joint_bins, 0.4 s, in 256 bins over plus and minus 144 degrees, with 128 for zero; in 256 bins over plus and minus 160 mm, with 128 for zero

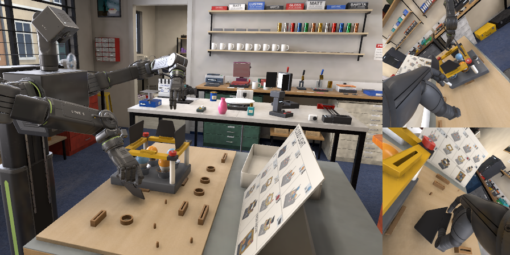R joints 107 54 -122 126 49 -74 102, 488 -224 77, 0 0 -100, 94 -35 0, 25, tips 13 13 91, 14 65 92, 5 38 54, -8 35 48, -18 34 44. L joints 111 59 -97 99 124 -69 -37, 493 196 250, 0 0 -100, -26 97 0, 60, tips 13 -3 105, 20 -76 106, 5 -75 105, -9 -34 55, -18 -33 49. Torso joints 731. Base. Camera 859 -964 476, -23 94 -26, 97 25 3

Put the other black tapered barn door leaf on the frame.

130 129 130 129 131 127 126 33 128 131 127 128 126 127 128 128 126 128 129 127 128 129 127 128 128 128 128 128 128 128 191 128 128 128 128 128 128 128 128 128 128 128 128 128 128 128 128 128 128 128
